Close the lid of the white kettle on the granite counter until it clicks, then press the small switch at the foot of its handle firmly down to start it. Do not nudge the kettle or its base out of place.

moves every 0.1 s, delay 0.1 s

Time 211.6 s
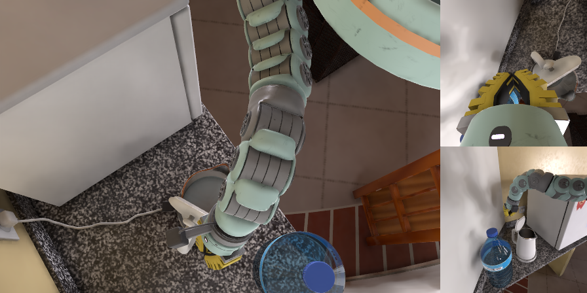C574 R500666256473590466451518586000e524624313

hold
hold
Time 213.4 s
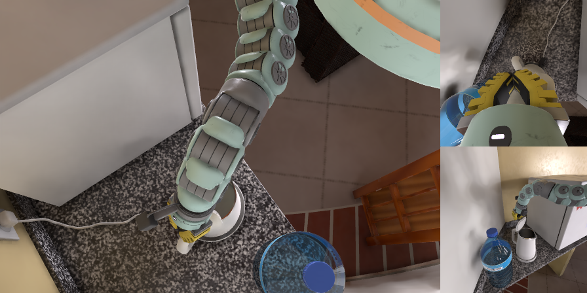C574 R488680268480593470438512578000e517632319

R516514529507486498500
R515516527506487499500
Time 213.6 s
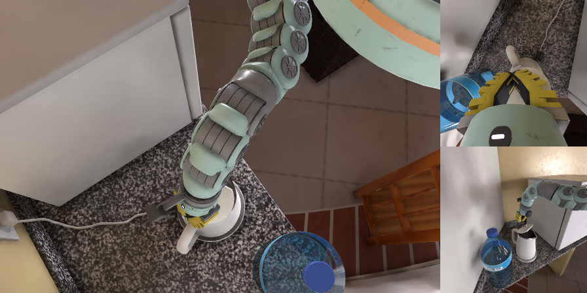C574 R492682275484595472430509571000e522633322

R515517526506489499500
R514517523505491498500
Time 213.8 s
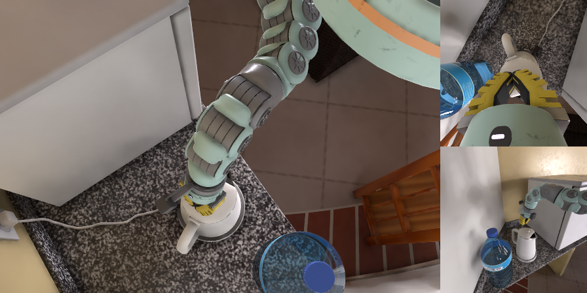C574 R494685279487596474426508566000e526635324

R511517520504493499500
R509516517503494499500
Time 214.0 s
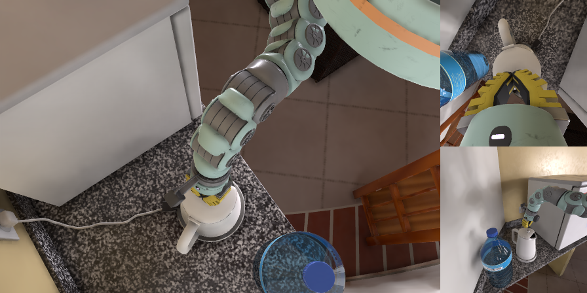C574 R497689285490597477421507560000e529637327

R506514511
R502511504501499500500
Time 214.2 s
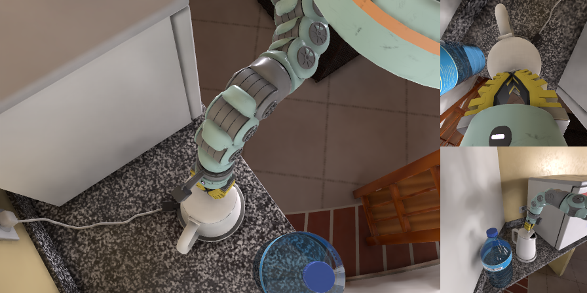C574 R499693289492597478418506557000e531639329

R500509501
R500507500
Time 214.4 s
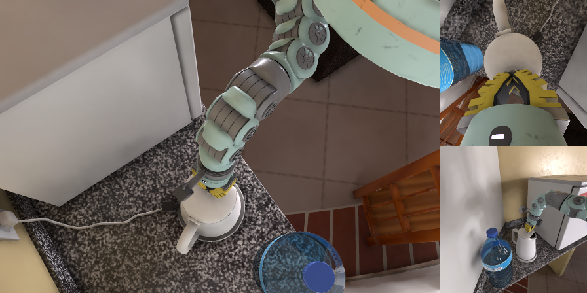C574 R500695289492597479418506557000e531640330

R499506500
R500505500500500500500
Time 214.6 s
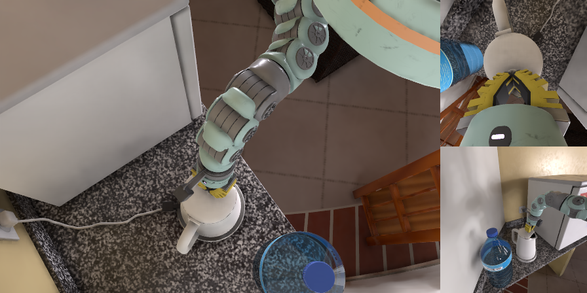C574 R500695289492597479418506557000e531641330

hold
hold
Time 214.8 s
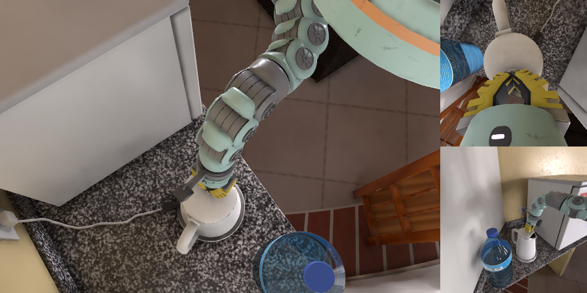C574 R500695289492597478418506557000e531641330

R494502500500498501500
R486498500499496502500
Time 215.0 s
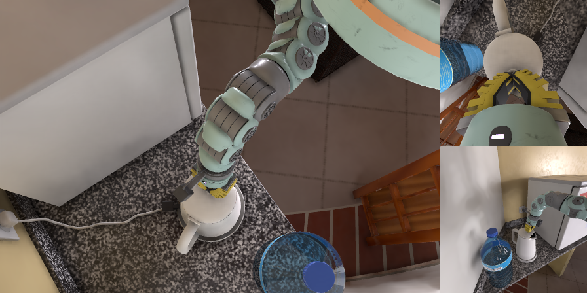C574 R500695289492597478418506557000e531641330

R471491499498493503500
R459485498497489504500
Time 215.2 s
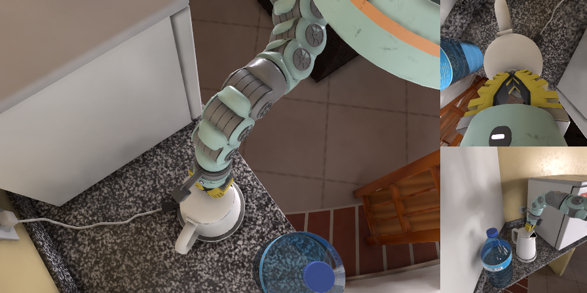C574 R498694289493597478416506554000e530641330

R451481498496486505500
R451480498495485505500
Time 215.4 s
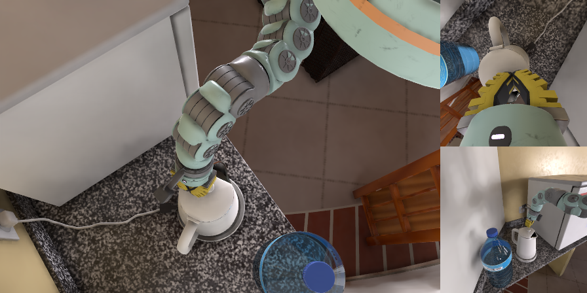C574 R490692288492596475412505548000e524640329

R452482497495485505500
R456485497495485505500
